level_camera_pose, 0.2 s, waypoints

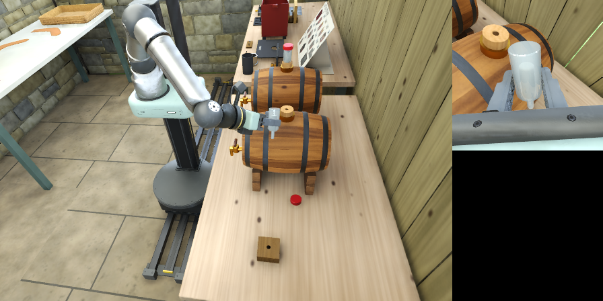R 92 533 670, 81 46 35, 53 -33 -78, 32. Base. Camera 868, -7 69 72, 100 10 0
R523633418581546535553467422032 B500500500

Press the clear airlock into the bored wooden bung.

R526628423587538532543475413022
